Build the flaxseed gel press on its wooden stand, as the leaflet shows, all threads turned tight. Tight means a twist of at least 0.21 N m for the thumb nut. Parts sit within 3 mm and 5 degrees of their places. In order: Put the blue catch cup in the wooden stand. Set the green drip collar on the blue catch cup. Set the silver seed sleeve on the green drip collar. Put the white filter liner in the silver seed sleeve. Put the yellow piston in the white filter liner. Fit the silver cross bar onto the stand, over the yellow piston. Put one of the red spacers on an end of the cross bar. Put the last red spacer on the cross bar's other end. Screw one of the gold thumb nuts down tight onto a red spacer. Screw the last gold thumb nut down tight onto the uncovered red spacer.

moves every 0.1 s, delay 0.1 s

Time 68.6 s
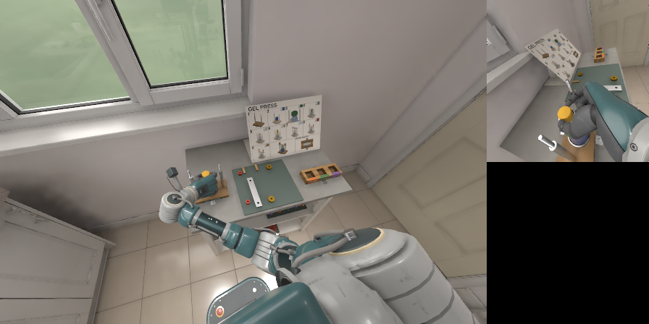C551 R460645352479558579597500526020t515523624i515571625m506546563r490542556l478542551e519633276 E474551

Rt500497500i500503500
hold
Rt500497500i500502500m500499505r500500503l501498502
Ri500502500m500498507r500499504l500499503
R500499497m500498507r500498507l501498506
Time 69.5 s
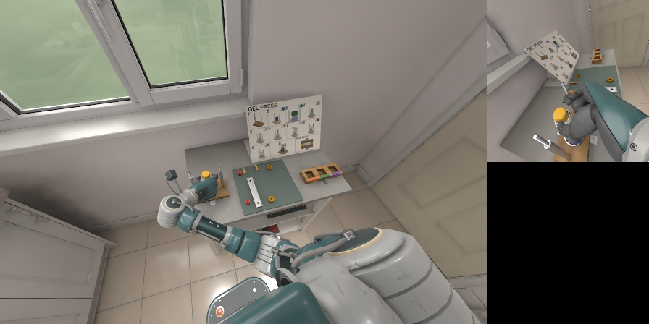C551 R462642345478558579597501526025t515519624i515575625m506543574r490541563l479539557e521635272 E474551

R504490482r500500502
R501494490r500500502
R500498496r500499501
Rr500499501
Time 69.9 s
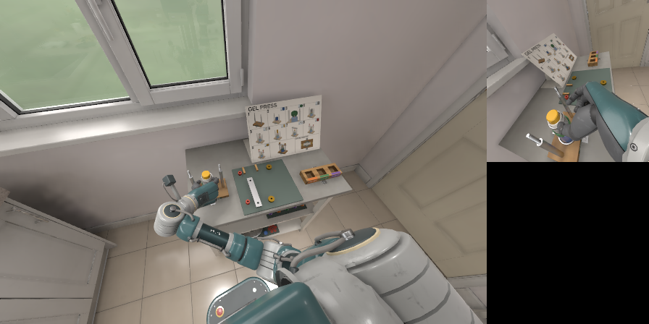C551 R463639340479558579597501526025t515519624i515575625m506543574r490540566l478539559e522635270 E474551

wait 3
Rt500498501i500502501m500500501
Rt500492502i501510502m499501512
Rt500482502i504518502m498514534
Rt500475499i507525499m499544547
Rt500478497i506520497m500557536
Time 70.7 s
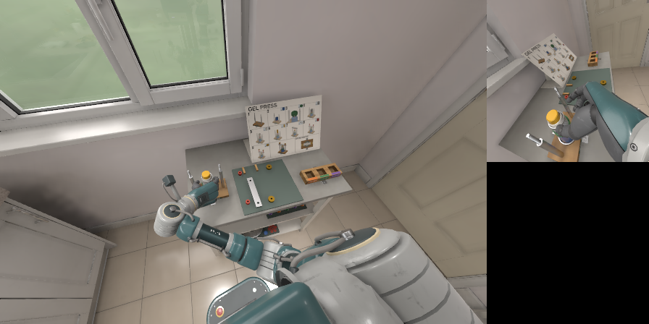C551 R463639341479558579597500526049t515506626i518590627m505549599r490540566l478539559e522635270 E474551

Rt500486497i505512497m502547515
Ri502504499m502525502
hold
Rm500503500
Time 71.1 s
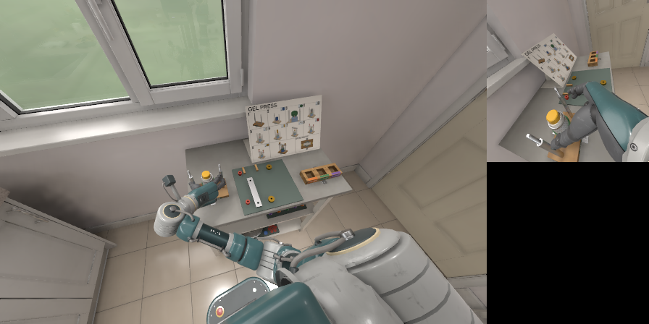C551 R463639341479558579597500526096t515488623i523605624m506605625r490540566l478539559e522635270 E474551

hold
hold
R508503500496500499500t500505502i500492501m500495500e506500503
R517507502492500498500t500511502i500487501m500489500e511501504
R526512505488500497500t500512501i500487500m500488500e515502502
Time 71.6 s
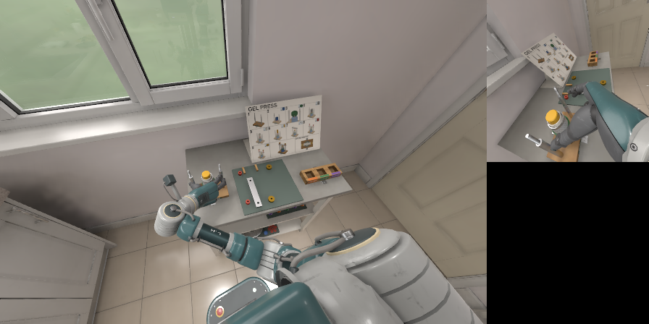C551 R465640341479561576597501526096t515490624i523600625m506603625r490540566l478539559e524636271 E474551

R531515507485500496500t500512500i500489500m500488500e517501502
R535516508483500496500i500488500m500488500e518500503
R536516508482500495500i500488500m500488500e518500504
R536516508483500495500t500503498i500489500m500488500e517499506
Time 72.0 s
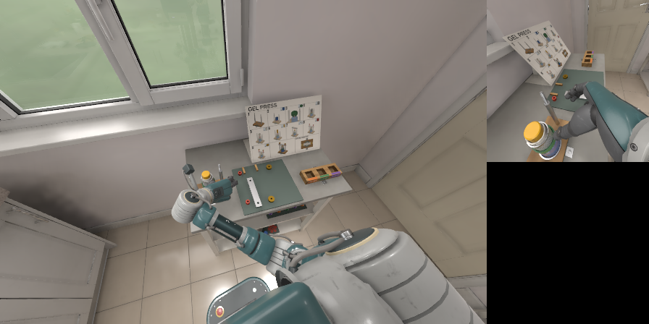C551 R480647344483578560597501526066t515504625i523584625m506587625r490540566l478539559e532636272 E474551

R535517508483500495500t500508500i500495500m500490500e517499507
R535517508483500495500t500512500i500496500m500495500
R534517508483500495500t500507500i501500500m500499500
R531517508483500495500t500504500i500496500m500497499r500500499
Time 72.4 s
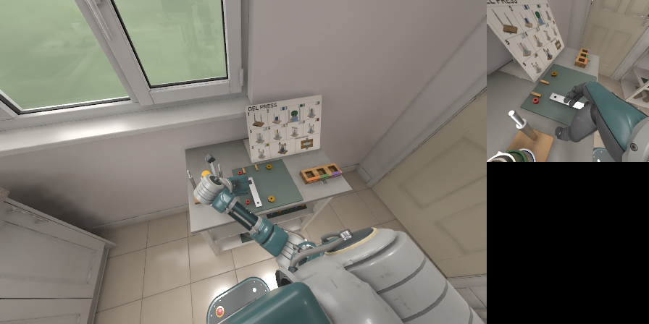C551 R495655347489592537597501526048t515513624i523576625m506576626r490540566l478539559e539635275 E474551

R528518507483500495500i500499500m500499500r500501500e501498504
R523518506484500496500t500501500m500499500r500501500e495499501
R518519504486500497500t500509499i500497499m500496499r500500499l501501499e495499503
R513520504489500497500t500502500i500501500m501500500r500499500l501500501e497499506
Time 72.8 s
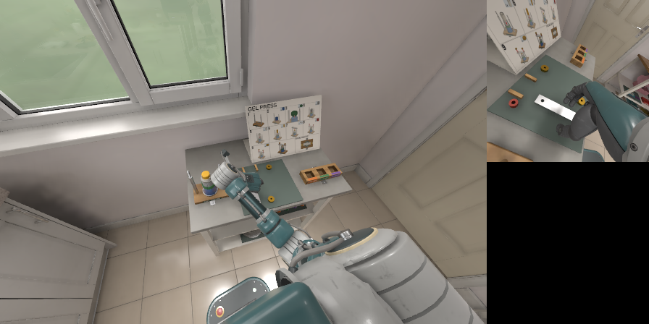C551 R508665350496599511597501525042t515517624i524574625m506574625r490541566l479539559e538635276 E474551

R510520503491500497500t500504500i500499500m500499500l500500501
R505515501493499497500t500499500i500502500m500502500r500500501l500500501
R501509499i500501500m500501500
R499503499499500500500t500499500
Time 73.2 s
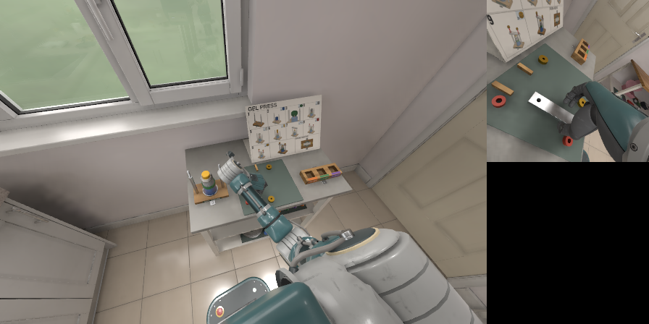C551 R511672350500600500597500526040t515519624i524574625m506574625r490540566l479539560e537634278 E474551

hold
hold
hold
hold
R501506500500500499500
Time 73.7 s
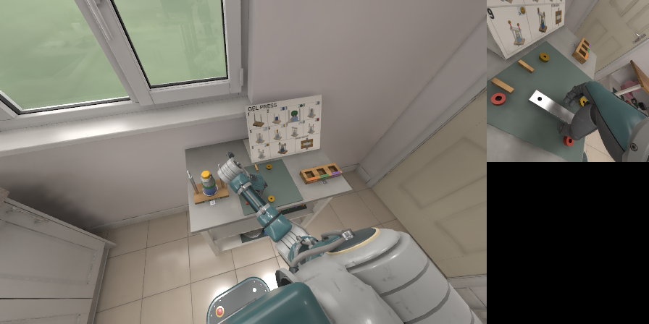C551 R511672350499600499597501526041t515519624i524575625m507575625r490540566l479539560e537634278 E474551

R502511502t500503500i500498500m500498500
R501511501501500499500i500499500m500499500
R500508500t501513498i500494499m500494499r500500498l500500498
Rt500503500i500497500m500497500r500500499l501500500
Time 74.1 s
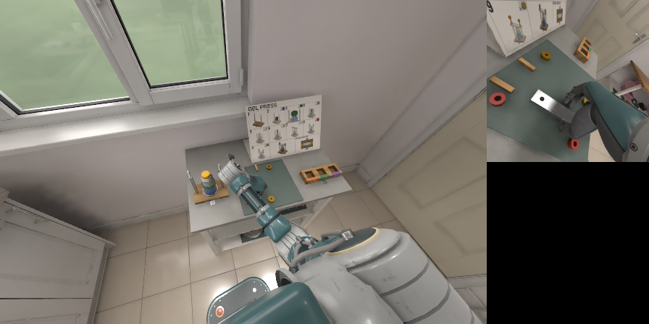C551 R512677351501600500597499526034t515523624i524572625m507572625r490540566l479539559e537634278 E474551

Rt501509498i500495499m500495499r500500499l500500499
Rt501514496i499492499m499493498r500500497l500500498
Rt502523492i499488497m499489496l500500497
R500498499t502525491i498487496m499487495r500500497
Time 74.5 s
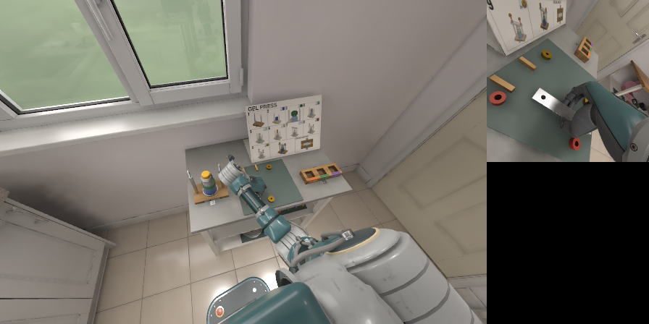C551 R512677351501600500597499526023t516530623i523568625m506568624r490540563l479539557e537634278 E474551

R499491499t502525491i498486496r500500497l501501498
R499483499m500487495l501501498
R499478499t502525491m500487496r500500497l501501498
R500476499l500500498e485502495
